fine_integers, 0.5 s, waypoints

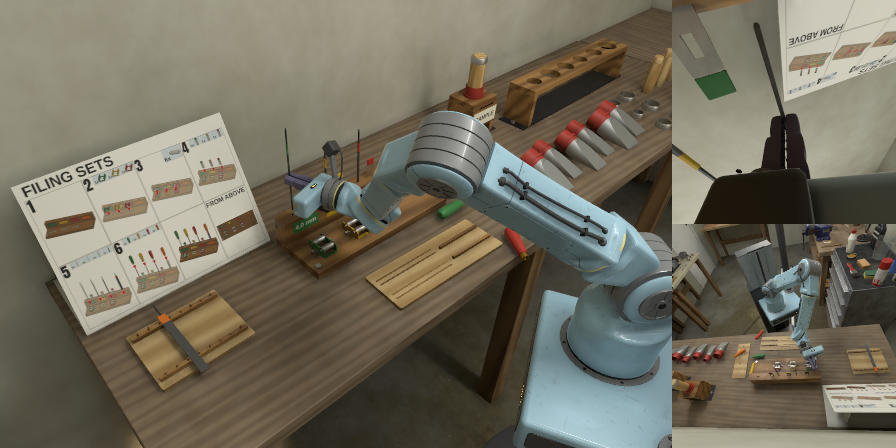R 713 -56 176, 99 -16 -1, 16 99 -1, 3. Camera 260 765 819, 31 -71 -63, -92 -39 -1
71269,-5578,17550,1191,15764,-1263,271

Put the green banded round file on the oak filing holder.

71376,-5659,16988,1187,15671,-1270,0
